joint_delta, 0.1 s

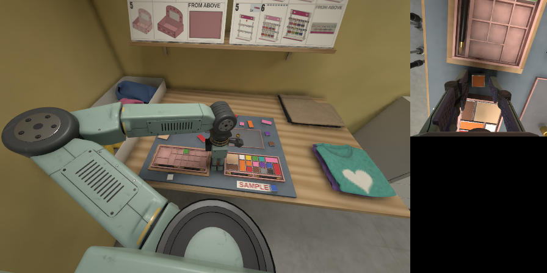R joints -72 106 86 141 76 80 13, 527 0 839, -1 0 -100, 99 16 -1, 37. Torso joints 618. Base. Camera 233 10 1344, 64 8 -76, 13 -99 0

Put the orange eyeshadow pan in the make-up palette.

R500500500500500500500463 B500500500
